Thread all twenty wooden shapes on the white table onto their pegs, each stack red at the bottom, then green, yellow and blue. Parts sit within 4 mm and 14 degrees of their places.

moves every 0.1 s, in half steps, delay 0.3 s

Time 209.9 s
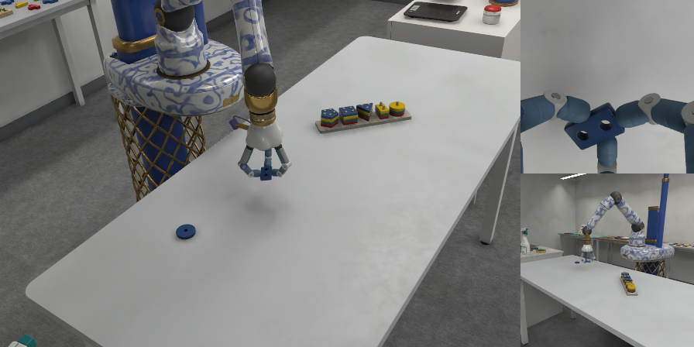C534 R495690530500600500592500540025t500476632i515508630m482510631e478566580

R576500577500492500500
R578498579500492500500e539502556
R578498579502492500500e538504558
R578500577502490500500t500506497i499499499
R578502577500490500500t500507496m504492496
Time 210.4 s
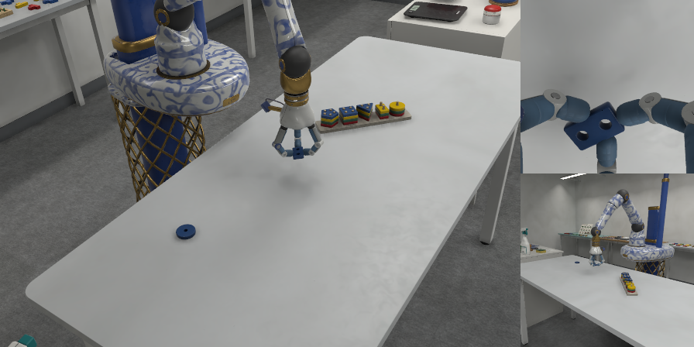C534 R515690551500600499588500547026t500475632i516508631m482510631e487564593

R578500577500492500500i498499499
R578500577500492498500m505492496
R578500577502492498500
R578500577502492500500
R578498577500492500500t500508496i498499499e529524553
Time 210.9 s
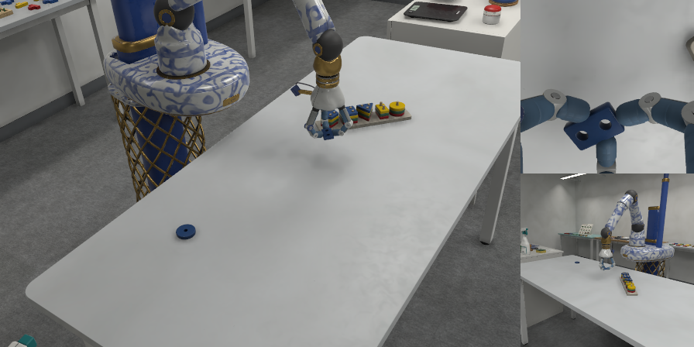C534 R536690572500600500584500554026t500475632i516508631m482510631e496566608

R578500577500492500500
R578500577500492498500t500508495m506491495
R580500577500492498500
R578500577500494498500
R574500573502496498500
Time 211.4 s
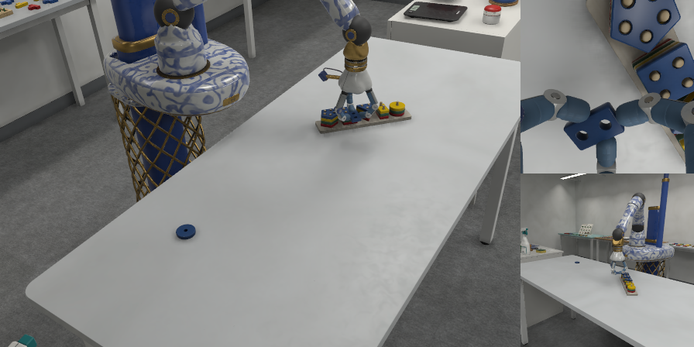C534 R557690593499600500580500560026t500475632i515508631m482510631e503572621

R567500564502496500500t500509495
R550500548
R532502530
R514504514500500498500e506512513
R504506503
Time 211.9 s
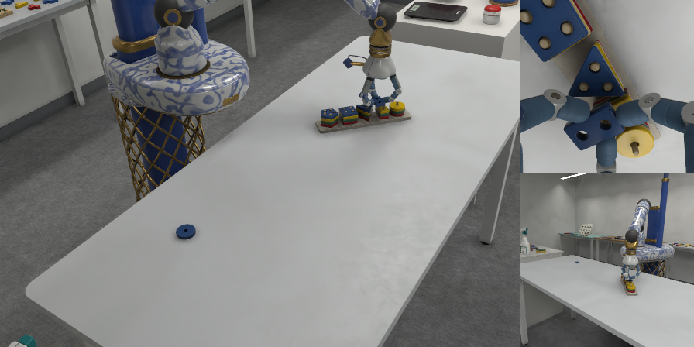C534 R576690612499600500577500564026t500475632i515508631m482510631e510582630

hold
hold
hold
hold
R498502500
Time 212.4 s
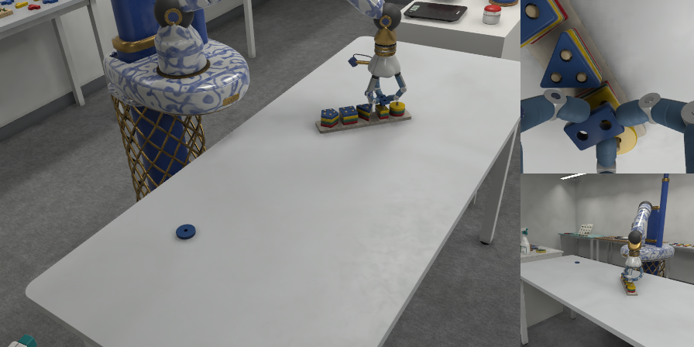C534 R579691615500600500577500564026t500475632i515508631m482510631e511586632

R498504498
R498506498
R498508498
R498510500
R500510500
R500508500
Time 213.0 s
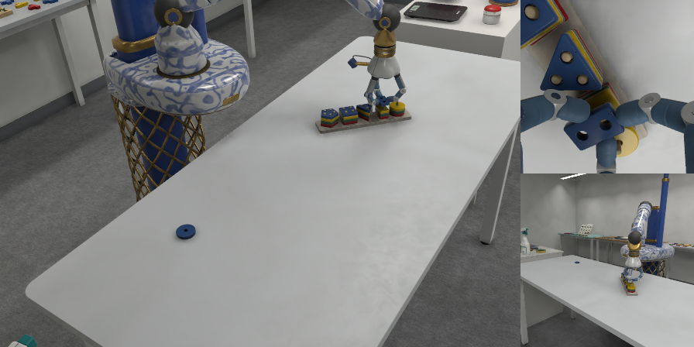C534 R579692615500600500577500564026t500475632i515508631m482510631e512586632

Rt500509494i499498499m507491495
hold
hold
Rt500505498i499499500m504495498
Rt500500501i500501500m500499500
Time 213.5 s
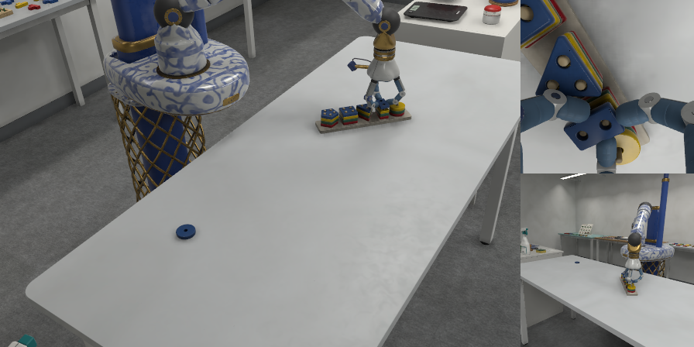C534 R578694615500600500577500564026t500475632i516508631m482510631e512587632

Rt500499500i501501500m499500500
Rt500498500m498501500
Rt500498499i502501500
Rt500497499i503502500m498501499
hold
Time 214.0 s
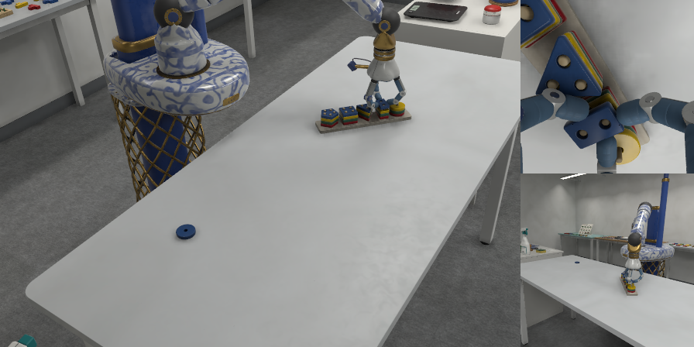C534 R578694615500600500577500564028t500474633i516508631m481510632e512587632

Rt500497500i505504501m497502501
Rt500501501
hold
hold
Rt500502500
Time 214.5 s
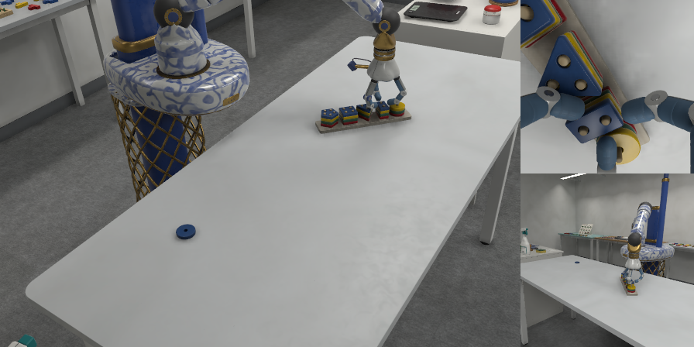C534 R578694615500600500577500564036t500470632i520511632m478512632e512587632

R500492500t500496500i505503501m495503500
R500478500t500494502i507504503m493504503
R493472495i507504503m494504503
R482480486
R466490470
R446496452
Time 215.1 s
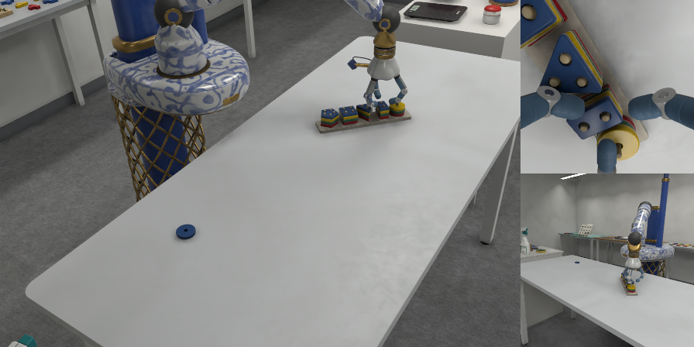C534 R579691615500600500577500564045t500469633i526515633m474515633e512586632

R428498439
R419498430e474456469
R416498428
R416498428
R416500426
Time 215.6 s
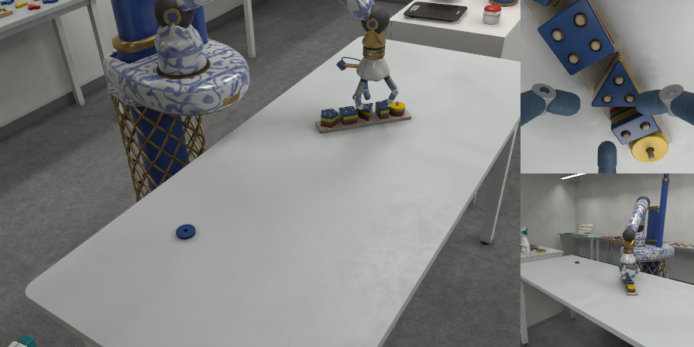C534 R568689605501600500577499564052t500466635i530517635m470517635e507577627

R416500428
R418500428
R418498428e472480457
R416498428e470482457
R416498428e468484454
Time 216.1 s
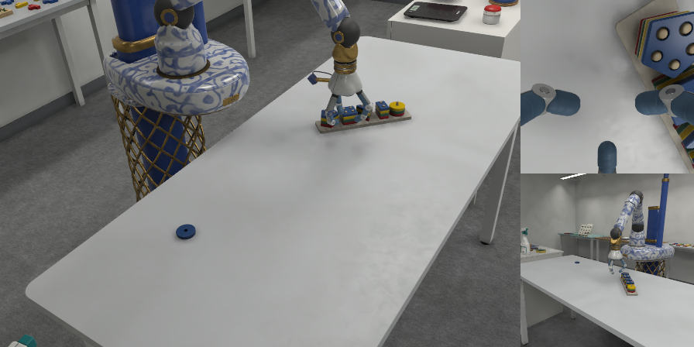C534 R546689585501600500577499564052t500466635i530517635m470517635e499567616

R416500426
R418500428
R418500428
R416500428
R416500428
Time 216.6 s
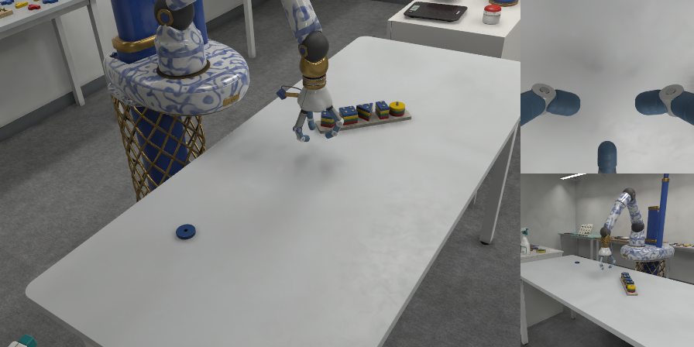C534 R524689566501600500577499564052t500466635i530517635m470517635e490562602

R418500428e464500454
R418498428e466504456
R416500428
R416500428
R418500428
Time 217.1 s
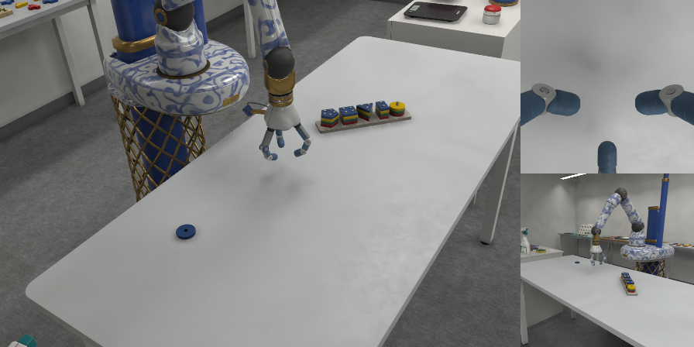C534 R502689546500600500577500564052t500466635i530517635m470517635e480561588

R418500426
R418500426
R418500428e461520459
R418500428e461522461
R418500428e459526459
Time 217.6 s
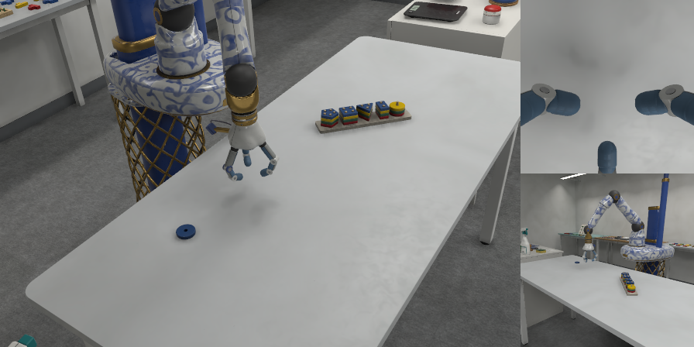C534 R480689526500600500577500564052t500466635i530517635m470517635e468563575

R416500426e455528459
R419508430e456536457
R423526433e458548455
R439536445e464550458
R459536463e476542469
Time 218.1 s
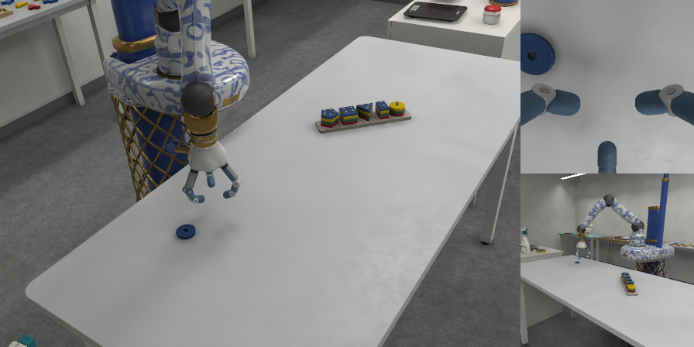C534 R458689507500600501577500564052t500466635i530517635m470517635e457569564

R477526479e488528481
hold
hold
hold
R500500500
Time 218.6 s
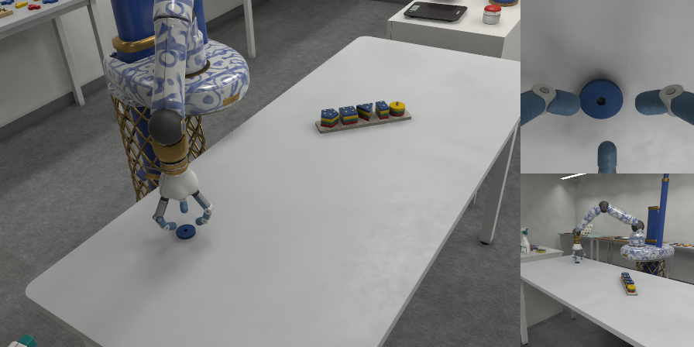C534 R444697494500600501577500564052t500466635i530517635m470517635e449580555

R500504500
R502512498
R502518498
R502524498
R500526500
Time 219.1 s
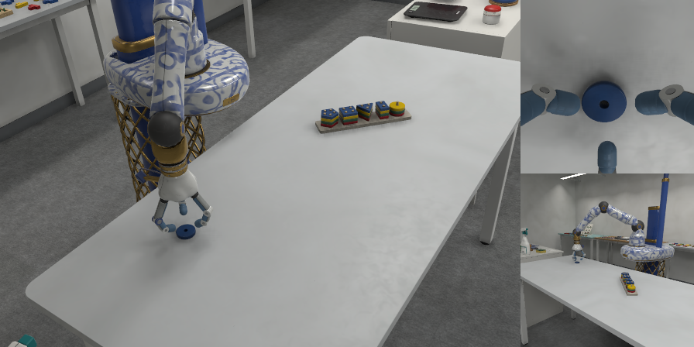C534 R444697494500600500577500564052t500466635i530517635m470517635e449581555

R500522500
R500518500t500502499i499499500m501500500
R500516500t500504497i495497498m504497498
R500512500t500507496i491495496m508495497
Ri492496497
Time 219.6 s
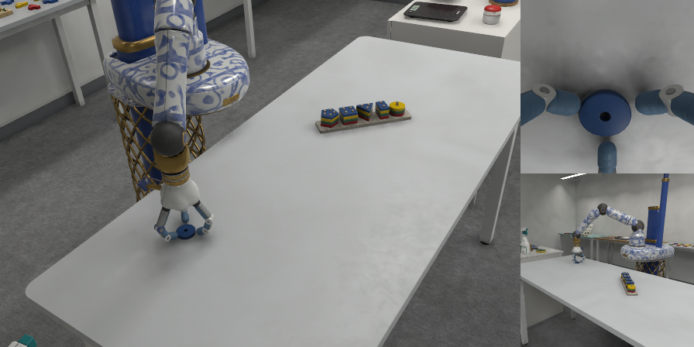C534 R444703493500600500577500564052t500466635i530517635m470517635e449585553

R498506500500500500500t500507497i491495496m509495496
Ri491495496m509495496
Rt500507497i491495495m509495495
R500500500t500506498
R500486500
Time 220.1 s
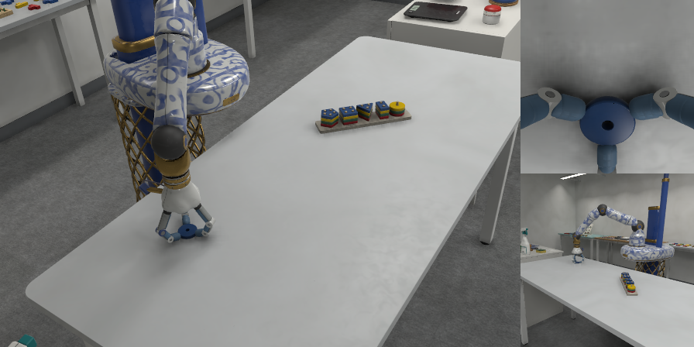C534 R444705493500600500577500564041t500472631i525514632m475514632e448586552

R502464502
R511438509
R525424521500498500500
R545438539500496500500e531444538
R565464552502496500500
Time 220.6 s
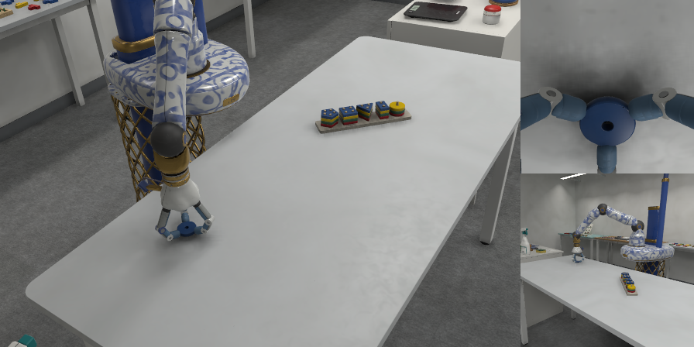C534 R444702493500600500577500564040t500472632i525514631m475514631e448584553

R578486563502494500500
R583496566502492500500
R583500568500492500500
R585500570500492502500
R585498570502490500500
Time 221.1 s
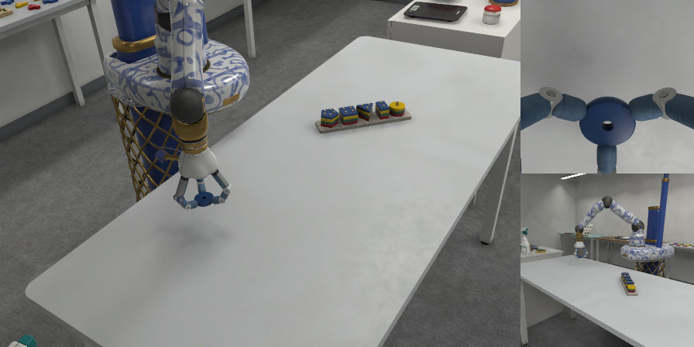C534 R458689504500600500575500566040t500472632i525514631m475514631e456570563

R583500568502490500500e547486540
R583500566500490500500
R585500568500490500500
R585498568502490500500
R583498568502490500500
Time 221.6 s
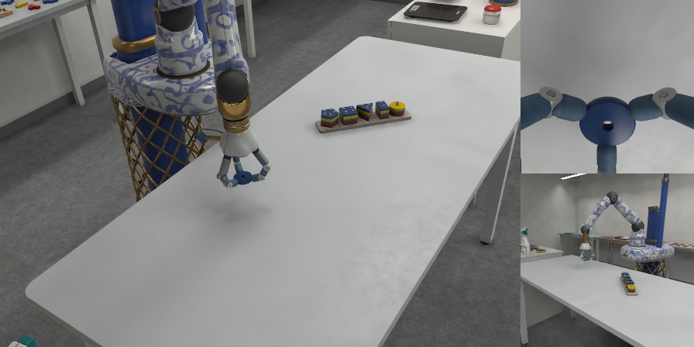C534 R480689523500600500569500572040t500472632i525514631m475514631e467564574

R583500568500490500500
R583500568500490500500
R583500568502490500500e544502547
R585500568502490500500
R585500568500492498500
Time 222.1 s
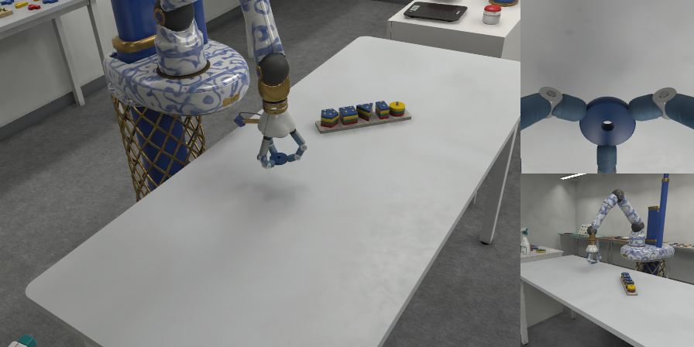C534 R502689541500600500563500578040t500472632i525514631m475514631e479562585

R583500568500490498500t500507496i492496496m509496496
R583500568500490500500
R585500568500490500500
R585500568502490500500
R583498566502490498500e534522544
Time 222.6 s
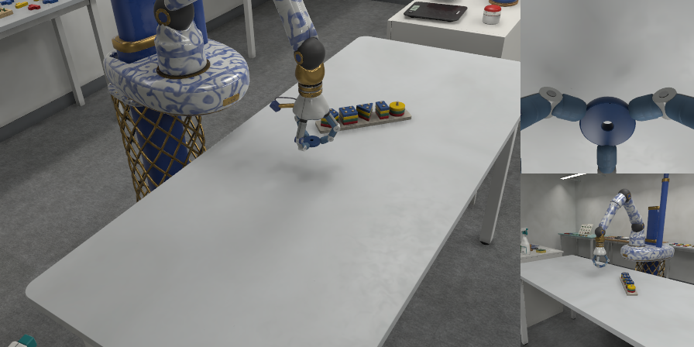C534 R525689560500600500555500583040t500472632i525514631m475514631e489563597

R583500566500492498500e534524546
R585500568500492500500e534528542
R585500568500490500500
R585500566500490498500
R585500566500490498500
